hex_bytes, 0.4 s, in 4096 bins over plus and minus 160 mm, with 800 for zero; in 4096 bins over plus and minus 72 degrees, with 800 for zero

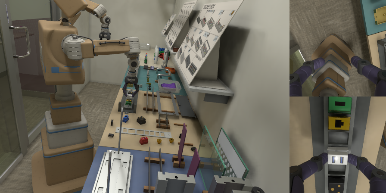R -38 573 1297, 0 100 -1, -100 0 2, 28, tips 0 -23 145, 0 22 146. L -286 344 1595, 0 100 0, 96 0 -27, 45, tips 0 31 146, 0 -31 146. Base. Camera 627, 5 40 91, 99 -12 0

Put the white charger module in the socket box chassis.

8057FE8B07FC8097FFE46800800800800800800800800800800800800A43800800800800800800800800800
